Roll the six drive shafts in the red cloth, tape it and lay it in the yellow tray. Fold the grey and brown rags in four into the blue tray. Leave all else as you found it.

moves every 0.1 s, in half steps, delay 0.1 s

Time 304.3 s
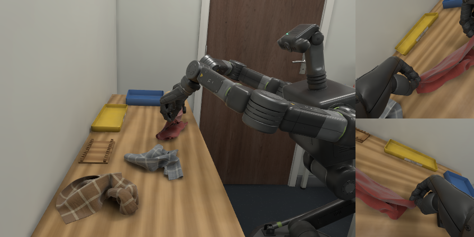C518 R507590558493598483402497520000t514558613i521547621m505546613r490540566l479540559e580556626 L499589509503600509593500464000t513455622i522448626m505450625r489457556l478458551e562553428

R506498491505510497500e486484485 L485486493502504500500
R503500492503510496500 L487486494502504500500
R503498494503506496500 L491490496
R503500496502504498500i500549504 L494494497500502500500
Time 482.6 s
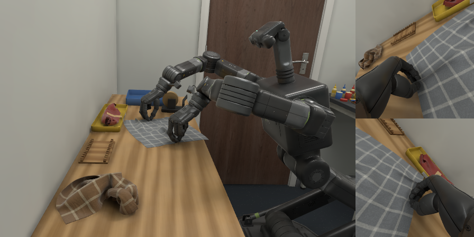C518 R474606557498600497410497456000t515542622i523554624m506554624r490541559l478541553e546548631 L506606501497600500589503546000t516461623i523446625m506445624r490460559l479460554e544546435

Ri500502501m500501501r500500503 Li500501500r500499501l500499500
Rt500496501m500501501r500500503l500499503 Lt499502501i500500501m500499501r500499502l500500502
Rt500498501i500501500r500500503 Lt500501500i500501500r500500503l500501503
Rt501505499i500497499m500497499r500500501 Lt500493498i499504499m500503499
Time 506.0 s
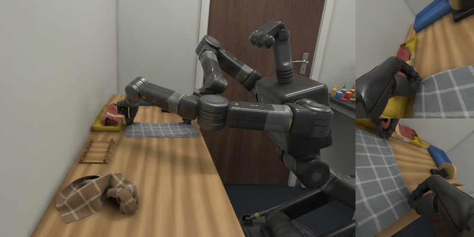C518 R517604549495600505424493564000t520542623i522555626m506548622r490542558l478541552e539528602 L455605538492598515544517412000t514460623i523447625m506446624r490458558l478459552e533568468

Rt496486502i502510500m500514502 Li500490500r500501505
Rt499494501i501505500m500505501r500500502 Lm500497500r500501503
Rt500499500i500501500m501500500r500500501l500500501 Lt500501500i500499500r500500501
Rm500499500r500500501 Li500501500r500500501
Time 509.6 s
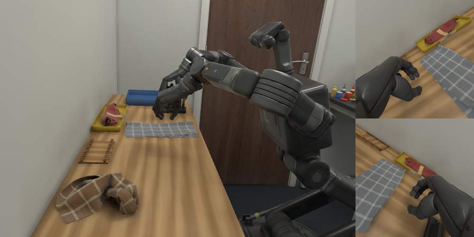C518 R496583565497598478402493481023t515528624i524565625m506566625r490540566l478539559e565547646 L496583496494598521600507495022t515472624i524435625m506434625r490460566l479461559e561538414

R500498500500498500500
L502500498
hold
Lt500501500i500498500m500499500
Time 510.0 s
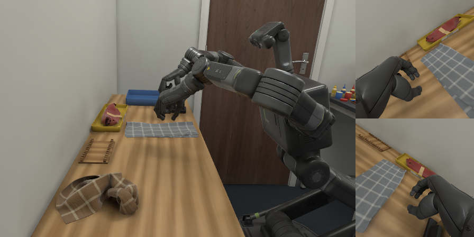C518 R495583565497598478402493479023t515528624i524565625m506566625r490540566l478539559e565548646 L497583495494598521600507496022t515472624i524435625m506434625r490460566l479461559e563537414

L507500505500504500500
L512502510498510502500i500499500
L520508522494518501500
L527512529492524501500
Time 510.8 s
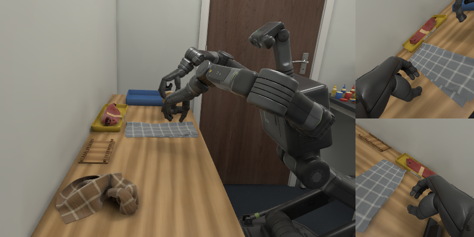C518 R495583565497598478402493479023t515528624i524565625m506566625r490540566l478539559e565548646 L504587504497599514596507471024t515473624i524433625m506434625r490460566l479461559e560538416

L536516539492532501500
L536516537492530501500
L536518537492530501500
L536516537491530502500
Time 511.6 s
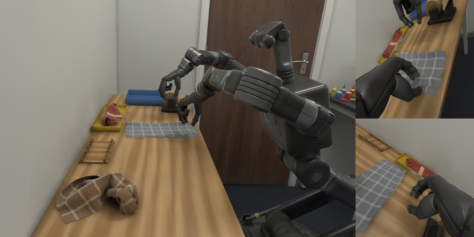C518 R495583566497598478402493479023t515528624i524565625m506566625r490540566l478539559e565548646 L517595519499600503577503437024t515473624i524433625m506434625r490460566l479461559e553539424

L514518513500502500500
L514520513e492500511
L512518512
L512518512
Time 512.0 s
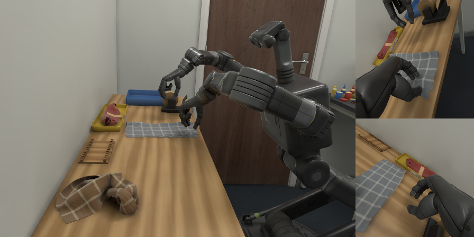C518 R495583565497598478402493479023t515528624i524565625m506566625r490540566l478539559e565547646 L520599522499600503576502435024t515473624i524433625m506434625r490460566l479461559e551539427

L512520512
L510516510
L509512508
L506506503
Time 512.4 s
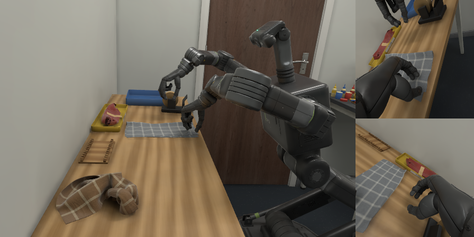C518 R495583566497598478402493480023t515528624i524565625m506566625r490540566l478539559e565547646 L522603525499600503576502435024t515473624i524433625m506434625r490460566l479461559e549540429

L504502501
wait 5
L500498500
hold
hold
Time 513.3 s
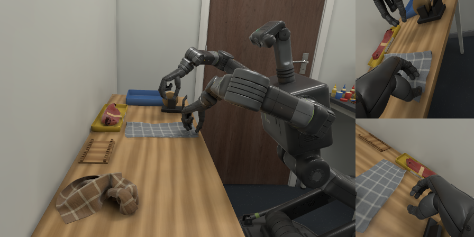C518 R495583566497598478402493479023t515528624i524565625m506566625r490540566l478539559e565547646 L522604525499600503576502435024t515473624i524433625m506434625r490460566l479461559e548540430

hold
L502500498
L502502498
L502506498
L502508498
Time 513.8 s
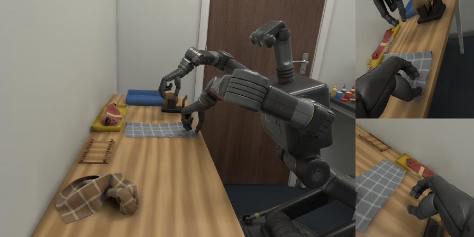C518 R495583566497598478402493479023t515528624i524565625m506566625r490540566l478539559e565547646 L522605526499600503576502435024t515473624i524433625m506434625r490460566l479461559e548541430

L502508498
L502504498
hold
Lt501501501
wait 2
Lt500496500i500504500m500505500
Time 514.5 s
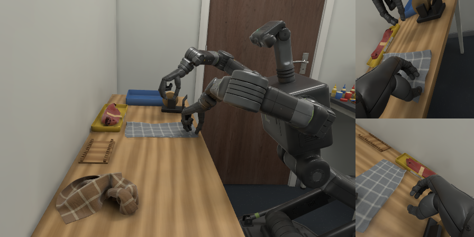C518 R495583566497598478402493479023t515528624i524565625m506566625r490540566l478539559e565547646 L522606526499600503576502435024t515473624i524433625m506434625r490460566l479461559e548542431

Lt500495500
Li500504500m500505500
Lt501499500i500499500m500501500
Lt502490497i499504499m500505498r500500499l500500499
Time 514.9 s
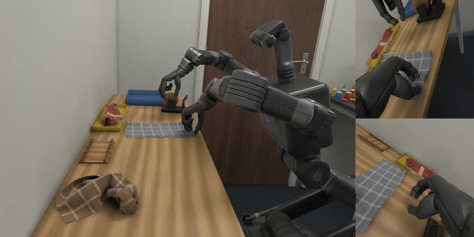C518 R495583566497598478402493479023t515528624i524565625m506566625r490540566l478539559e565547646 L522606526499600503576502435016t514469624i524437625m506438625r490460566l479461559e548541431

Lt502481493i499509497m499509496r500500497l500500498
Lt503476491i498513496m499512495l501500497
Lr500500497l501499497
Lt502487495i499506498m500506497r500500497
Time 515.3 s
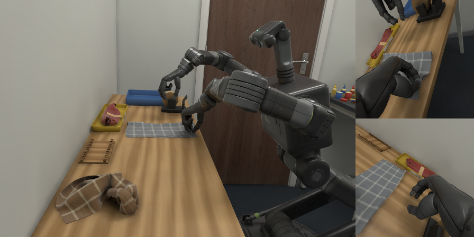C518 R495583566497598478402493479023t515528624i524565625m506566625r490540566l478539559e565547646 L522606526499600503576502435000t515457621i523443623m506444623r490460563l479461557e548542431

Lt502488495r500500497l501499498
Lt501491497i500505499m500505498r500500497l500500498
Lt501494498i500504499m500504499r500500497l500500498
Lt501497500i500503500m500503500l500500498
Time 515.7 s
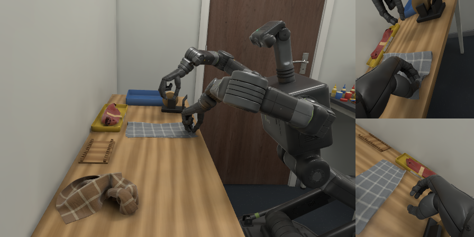C518 R495583566497598478402493479023t515528624i524565625m506566625r490540566l478539559e565547646 L522606526499600503576502436000t516457621i523443624m506444623r490460560l479460554e548542430

Lt500499500i500502500m500502500r500499497l500499498
Lt500501501i500501500
L502502498t500502501m500501500r500498499
Lt500503501i500500501r499499501l500500501
Lt500503501m500500501r499500503l500500502
Li500499500r500500504l500501503
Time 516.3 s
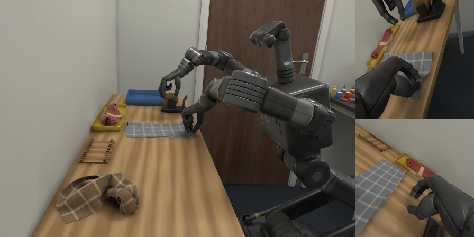C518 R495583566497598478402493479023t515528624i524565625m506566625r490540566l478539559e565547646 L522606526499600503576503436001t516460623i523444625m506444624r490458558l478459552e548542430

Li500499500r500501504l501501503
Lt500502501l501501503
Lt500497499i500502500m500502499r500501502
Lt501488496i499506498m500506497r500499500l500499500
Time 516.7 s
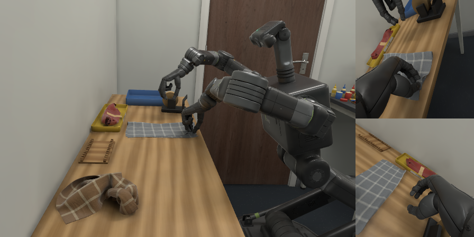C518 R495583566497598478402493480023t515528624i524565625m506566625r490540566l478539559e565547646 L522606526499600503576503435001t515460623i523444625m506445625r490459562l479461556e548542430

Lt502480492i498510496m499510495r500499498l500499498
L502500498t502480491i498510496m499510495r500500497
Lt503480491r500500497l501499498
Lr500499497l500499498
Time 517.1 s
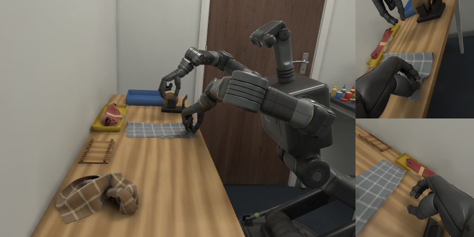C518 R495583566497598478402493479023t515528624i524565625m506566625r490540566l478539559e565547646 L522606526499600503576502435000t515458623i523445624m506446624r490459560l478460555e548542430

Lr500499497l500499498
Ll500500498
Lm500511495r500499498l500499498
Lt503480491
Li499511496
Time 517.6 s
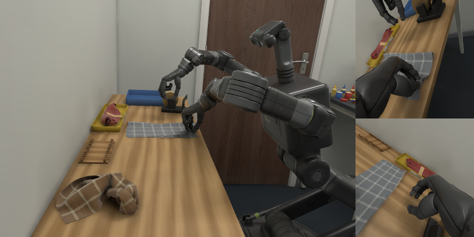C518 R495583566497598478402493479023t515528624i524565625m506566625r490540566l478539559e565547646 L522606526499600503576502435000t515458623i523445624m506446624r490458557l478459552e548542430

hold
Li498511496
L502500498t502479491
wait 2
L502496498
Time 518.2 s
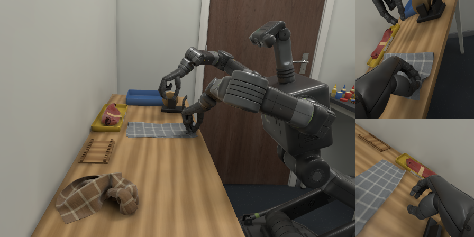C518 R495583566497598478402493479023t515528624i524565625m506566625r490540566l478539559e565547646 L522606525499600503576502436000t516458623i523445625m508446625r490457556l478458551e548542430

L502492498m498511494
L502486498
L502482498m498512494
L502484498
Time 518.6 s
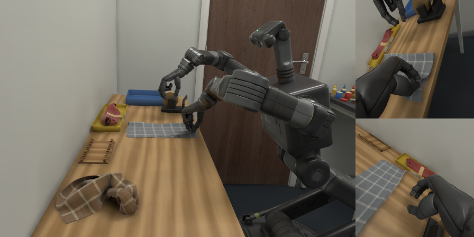C518 R495583566497598478402493480023t515528624i524565625m506566625r490540566l478539559e565547646 L522604525499600503576502435000t515458623i523446625m507446625r490457556l478458551e548541430

L500486498
hold
hold
hold
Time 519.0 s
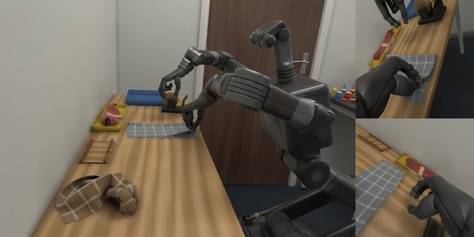C518 R495583566497598478402493479023t515528624i524565625m506566625r490540566l478539559e565547646 L522602525499600503576502435000t515458623i523446625m507446625r490457556l478458551e549540430

L503498496
L503500494
L504500491
L504502487
L504502487
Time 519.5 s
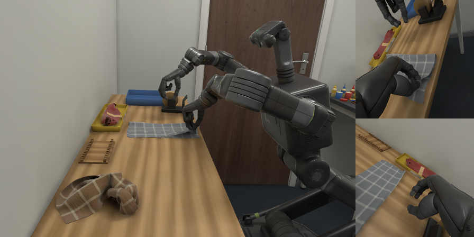C518 R495583566497598478402493479023t515528624i524565625m506566625r490540566l478539559e565547646 L522603524499600503576502436000t515458623i523446625m507446625r490457556l478458551e549540429

L504502487
L504502487
L504502487e504500491
L504504487e504500491
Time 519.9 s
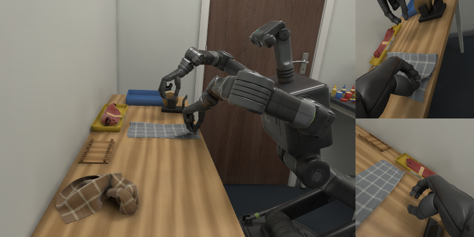C518 R495583566497598478402493479023t515528624i524565625m506566625r490540566l478539559e565547646 L523604522499600503576502435000t515458623i523446625m507446625r490457556l478458551e550541427

L504504487e506500491
L504502489
L503500492
hold
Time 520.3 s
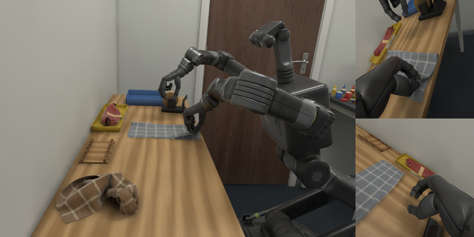C518 R495582566497598478402493479023t515528624i524565625m506566625r490540566l478539559e565547646 L523605519499600503576502435000t515458623i523446625m507446625r490457556l478458551e551541425

hold
L500498498
hold
Lm498511494
Lt502489495i499504498m498504497r500501502l501501501
L502498498t500507500i500492500m499492500r500503504l501502505
Lt500519502i500484501m500483501r500502508
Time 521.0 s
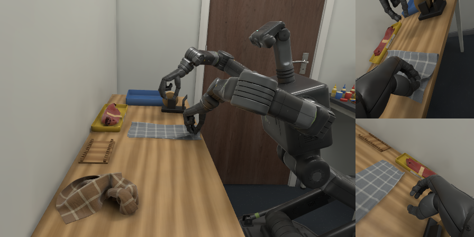C518 R495583566497598478402493480023t515528624i524565625m506566625r490540566l478539559e565547646 L523605519499600503576502435000t515458623i523445625m506446625r490457557l478458551e552541424

Lt500522502i500482501m501482501r500501507
Li500488500m500488500
Lt500507500i500496500m500496500l500500502
Lr500500502
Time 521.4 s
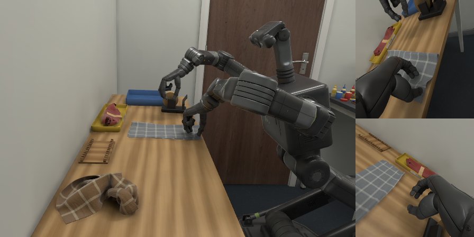C518 R495583566497598478402493479023t515528624i524565625m506566625r490540566l478539559e565547646 L523605519499600503576502435034t515477624i523428625m506428625r490460564l479460556e552541424

hold
Ll500500501
hold
Ll500501501
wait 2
L502494498t500505500i500494500m500494500l500500501
L502488498t500506500i500493500m500493500
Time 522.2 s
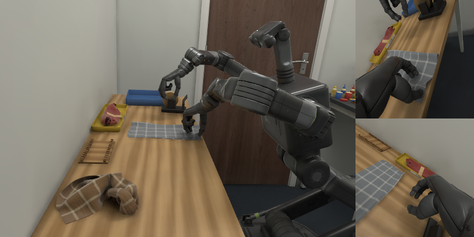C518 R495583566497598478402493479023t515528624i524565625m506566625r490540566l478539559e565547646 L523605519499600503576502435037t515479624i523428625m506427625r490460566l478461559e552541424

L502480498t500506500
L501476496
L497472493502498500500
L492470488502494500500
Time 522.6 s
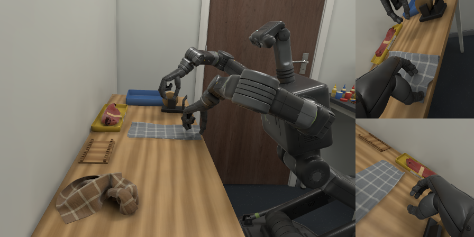C518 R495583566497598478402493479023t515528624i524565625m506566625r490540566l478539559e565547646 L523602519499600503576502435049t515485624i523421625m506421625r490460566l478461560e553540424

L483470481504486499500
L474472473507480497500
L464474465509476498500
L461474460509472498500e518498479
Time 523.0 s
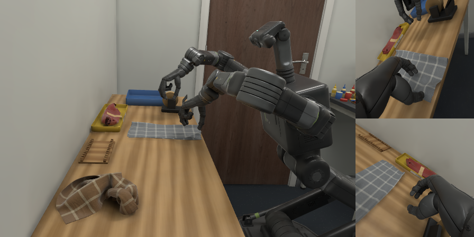C518 R495583566497598478402493479023t515528624i524565625m506566625r490540566l478539559e565547646 L520596516500600506582504443050t515486624i523421625m506420625r490460566l478461560e555539421

L459474458511472498500e520498477
L459474458511472498500
L459476460511472498500
L459474460509470498500
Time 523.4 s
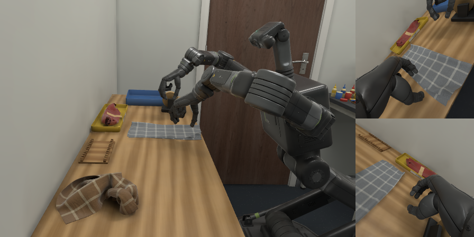C518 R495583565497598478402493479023t515528624i524565625m506566625r490540566l478539559e565548646 L511591508500599513592505460050t515486624i523421625m506420625r490460566l478461560e559539416

L462476463509472498500
L466478465509476498500
L474484473507482497500
L483490483504488499500
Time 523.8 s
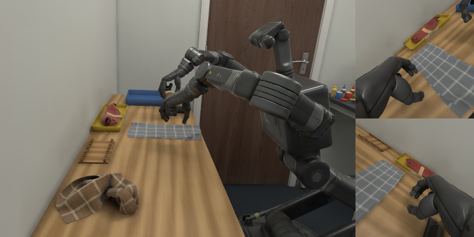C518 R495583565497598478402493479023t515528624i524565625m506566625r490540566l478539559e565548646 L502586500499598520598505479050t515486624i523421625m506420625r490460566l478461560e562539413

L492494490502494500500
R502498500
hold
hold
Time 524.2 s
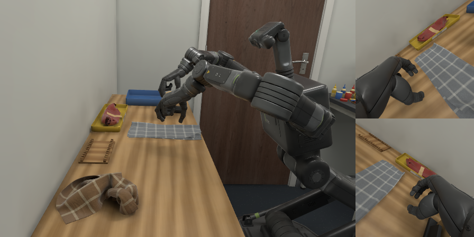C518 R495583566497598478402493479023t515528624i524565625m506566625r490540566l478539559e565548646 L500585498498598521599505485050t515486624i523421625m506420625r490460566l478461560e562540413

R502502490502500500500t500498500i500503500m500503500e493490493
R501506482504500499500t500492500i500509500m500508500e484484485
R500512467508502499500t500490500i500511500m500510500e472476475
R498520455510504500500i500508500
R498524447512504500500
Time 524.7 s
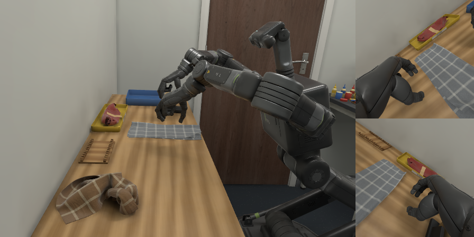C518 R495584562498598481402494480036t515522625i524573625m506572625r490540566l478539559e563545644 L500585498498598521599505485050t515486624i523421625m506420625r490460566l478461560e562540413

R496528442514504499500
R497528440514504499500
R497528440514504501500
R497528449512504500500
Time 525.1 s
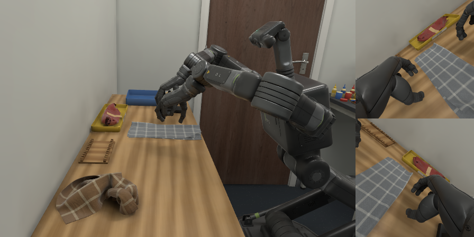C518 R494590551498600491402496482043t515518624i524576625m507576625r490540566l478539559e552539633 L500585498498598521599505485050t515486624i523421625m506420625r490460566l478461560e562539413

R498526457508504499500e465482447
R500524469506502499500e474492463
R500520480e482502478
R500520488e484510485
